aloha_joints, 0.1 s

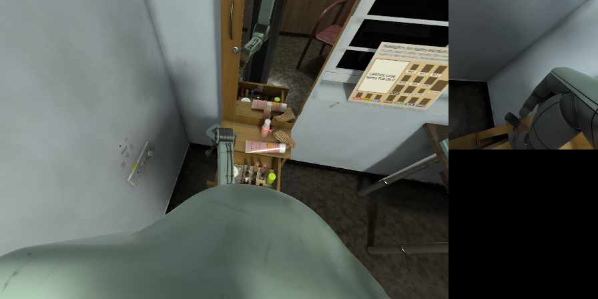R joints -15 10 92 11 -65 -37, 615 188 162, 15 -14 -98, 68 73 -1, 15, tips 20 32 148, 20 81 150, 8 52 90, -13 48 80. Torso joints 591. Base. Camera 96 17 1005, 50 13 -86, 25 -97 0
[-0.268, 0.169, 1.602, 0.194, -1.130, -0.650, 0.13, 0.020, 0.032, 0.148, 0.020, 0.081, 0.150, 0.008, 0.052, 0.090, -0.013, 0.048, 0.080, 0.591, 0.000, 0.000, 0.000]

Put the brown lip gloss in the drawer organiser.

[-0.389, 0.092, 1.653, -0.078, -0.978, -0.581, 0.13, 0.019, 0.033, 0.148, 0.020, 0.080, 0.150, 0.008, 0.052, 0.089, -0.013, 0.048, 0.080, 0.591, 0.000, 0.000, 0.000]
